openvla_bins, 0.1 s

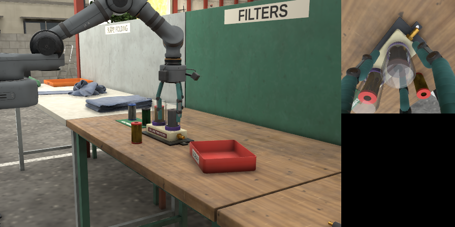R 8 12 1393, 0 98 19, 42 17 -89, 82. Camera 357, 0 -98 -18

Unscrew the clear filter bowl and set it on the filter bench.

128 129 128 128 128 128 163
